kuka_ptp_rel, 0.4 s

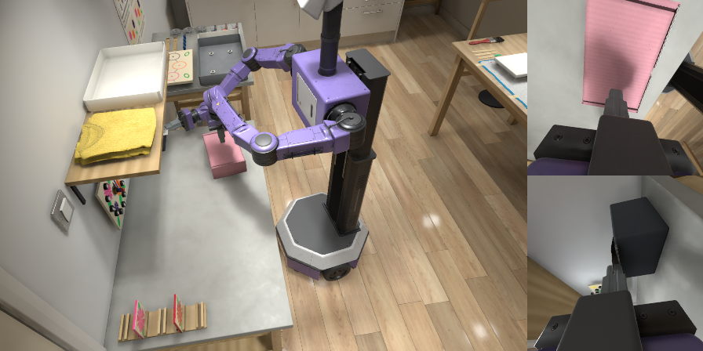R joints 56 60 91 78 96 -37 -88, 685 -351 83, 96 28 0, 0 0 -100, 0. L joints 86 -1 94 77 -59 -113 24, 464 -107 148, 3 0 -100, -100 1 -3, 0. Torso joints 744. Base. Camera 563 1034 1150, -15 -65 -74, -96 29 -6

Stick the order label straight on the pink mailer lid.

R: PTP_REL {A1 3.72, A2 4.46, A3 1.25, A4 6.66, A5 3.87, A6 5.62, A7 -6.21}
R: GRIP(0.0)
L: PTP_REL {A1 -0.07, A2 -0.17, A3 0.02, A4 -0.43, A5 -0.02, A6 -0.02, A7 -0.25}
